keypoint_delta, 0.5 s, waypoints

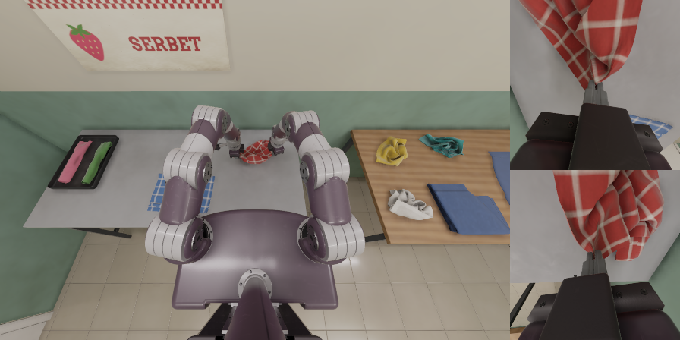R 114 832 546, 0 99 12, -31 -12 94, 3. L -104 829 524, 1 100 9, -3 9 -100, 3. Base. Head 0 62. Camera 1726, 0 89 47, 100 0 0

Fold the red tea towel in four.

R509421464500500507504496517 L491421483498499519498497509
